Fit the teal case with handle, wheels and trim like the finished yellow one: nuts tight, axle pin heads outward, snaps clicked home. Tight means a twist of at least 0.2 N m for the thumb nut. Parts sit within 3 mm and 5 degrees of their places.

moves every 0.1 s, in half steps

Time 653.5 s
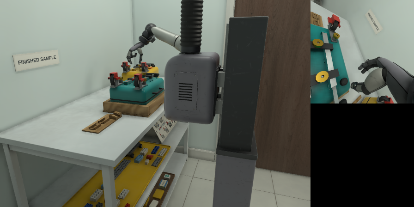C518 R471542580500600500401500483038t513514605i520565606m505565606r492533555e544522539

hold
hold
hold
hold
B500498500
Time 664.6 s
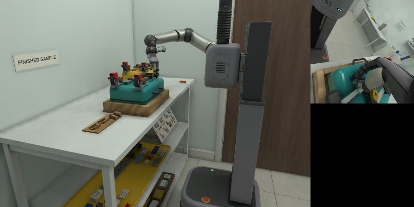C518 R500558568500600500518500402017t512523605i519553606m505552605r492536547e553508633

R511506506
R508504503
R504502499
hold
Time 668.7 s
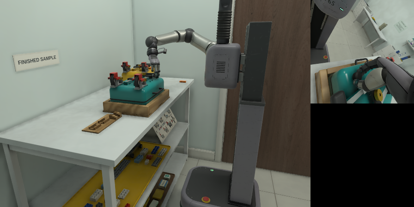C518 R501560569500600500518500402017t512524605i520554606m506553606r492536547e554509634

hold
hold
hold
Rt501507499i499495499m500497499
Rt500501500i500499500m500499500
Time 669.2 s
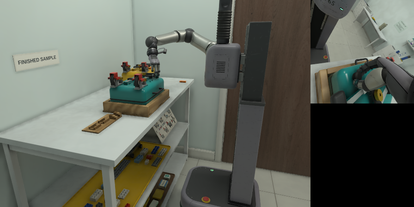C518 R501560569500600500518500402017t512523605i520554606m506553606r492536547e554509634

Rt500499500i500501500m500502500
Rt500498500i500503500m500503500
Rt500497500i500504500m500504500
Rt500493499i500508499m500508499r500499502
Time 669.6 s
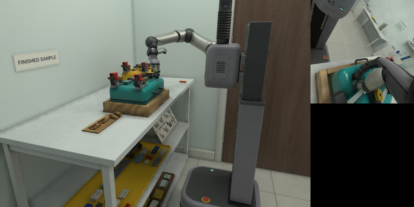C518 R501560569500600500518500402025t512520605i520558606m506557606r492536547e554509634

Rt500495499i500506499r500498505
Rm499504500r500498506
Ri500501500m499501500r500499505
Rt501500500r500500504
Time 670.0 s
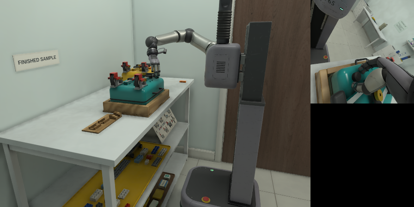C518 R501560569500600500518500402034t512516604i520563605m505563605r492534553e554509634

R500492498i500499500
R500478498
R503472496
hold
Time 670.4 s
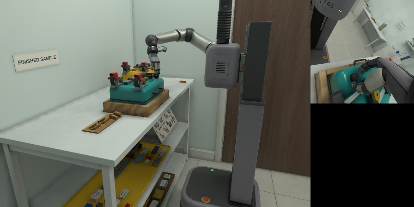C518 R501558569500600500518500402033t513516604i520562605m505562605r492534555e554508634

R503490494
hold
hold
Rt500503500i500496500m500496500
Rt500504500i500495500m500495500
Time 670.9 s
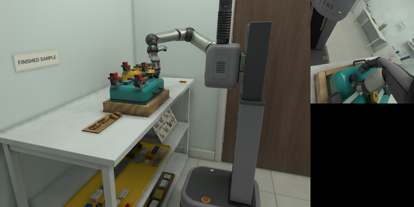C518 R501557569500600500518500402032t513517604i520561605m505561605r492534555e554507634

Ri500495500m500495500
Rt500503500i500495500m500495500
Rt500503500i500495500m500495500
Rt500503500i500495500m500495500
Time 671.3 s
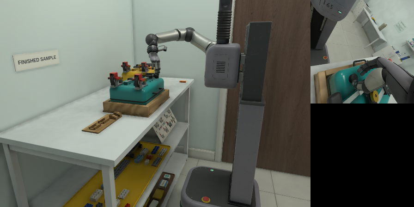C518 R501557569500600500518500402021t513521604i520554605m505555605r492534555e554507634

Rt500503500i500495500m500495500
Rt500503500i500495500m500495500
Rt500504501i500495500m500495500
Ri500494500m500495500
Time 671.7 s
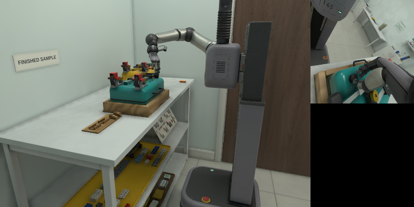C518 R501557569500600500518500402012t513524604i520548606m505549605r492534555e554507634

Rt499504500i500494500m500495500
Rt499506500i500495500m500495500
Rt500506500
Rt500506500
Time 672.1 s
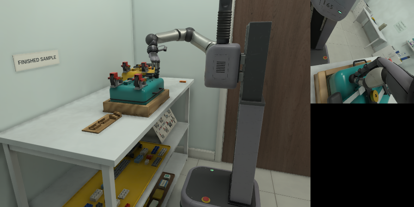C518 R501557569500600500518500402001t512529605i520543606m505543606r492534555e554507634

Rt500506500
R500502498t500504499i500498499m500498499
R500506498t501508497i499496498m500496498r500500499
R500510498t501509497r500500498
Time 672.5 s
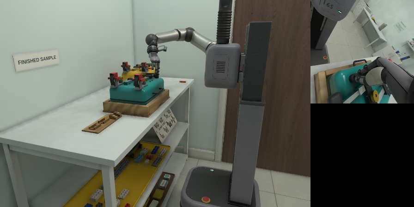C518 R501557569500600500518500402000t512534605i520540605m505542605r492534555e554507634

R500514498t501506498i499499500m500498499r500500498
R500520498t501507498m500498499r500500498
R500526498t502512496i499497499m499495498r500500498
R500530498500500498500t502515494i499494498m499494497r500500498
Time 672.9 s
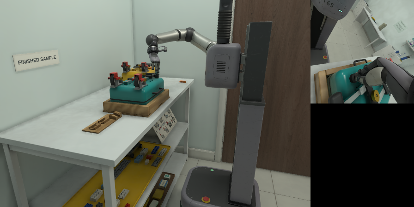C518 R501558569499600500517500402000t512534605i519540605m505541605r492534553e554508634

R501532496r500500498
R501534496i498495498r500500498
R501532496t502513495r500500498
R501524496t502515494i498495497m500494496r500501498
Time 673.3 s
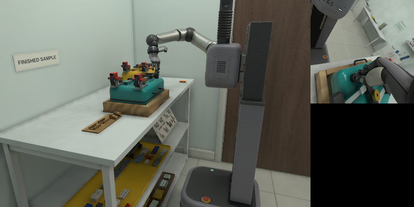C518 R502558569498600500517500401000t512536604i519540605m505540605r492534549e554507634

R499512496i498494497
R499500496t503516493r500501499
R501488496r500501499e500502502
R503484496r500501499
